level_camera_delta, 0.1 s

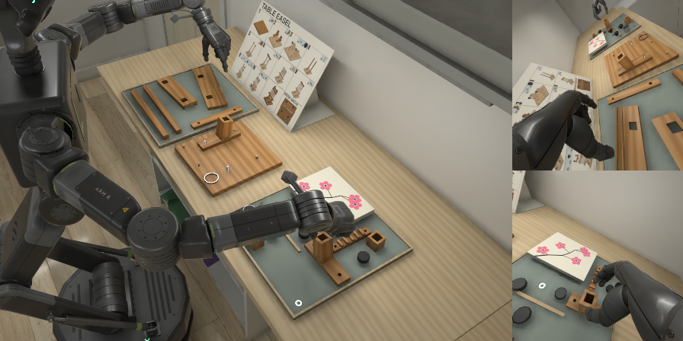R 165 896 710, -12 97 19, 85 0 52, 49, tips 15 15 124, 24 78 125, 7 79 125, -10 40 66, -21 39 59. L -141 874 1418, 0 100 0, -72 0 69, 56, tips 15 2 124, 15 -95 125, 6 -44 74, -10 -40 66, -22 -39 60. Base. Camera 1887, 0 70 71, 100 0 0

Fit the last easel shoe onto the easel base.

R501502497500500500501t500500500i500501500m500501500r500500500l501500499 L500500500500500500499t501500500i500499500m500500501r500500500l501500500 B500500500
